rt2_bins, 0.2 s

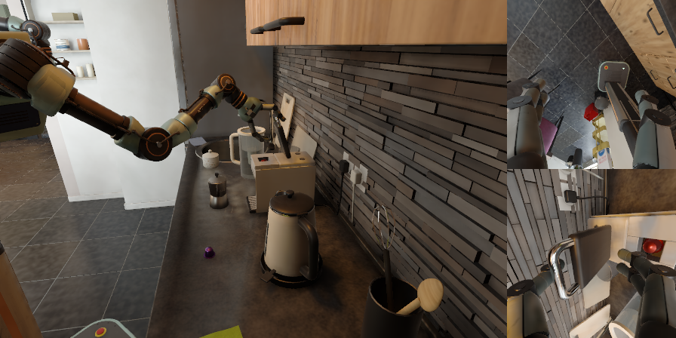R 713 -460 320, 53 -52 -67, -48 47 -74, 77, tips 0 -49 145, 12 46 146, -12 46 147. L 313 326 438, 0 0 -100, 0 -100 0, 126, tips 0 75 145, 12 -74 147, -12 -74 147. Camera -149 -1027 605, 73 56 -40, 60 -80 -2

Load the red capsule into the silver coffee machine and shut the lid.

0 111 145 118 140 141 128 103 128 129 128 128 128 128 128 128 128 128 128 128 128 128 128 0 128 128 128 128 128 128 128 128 128
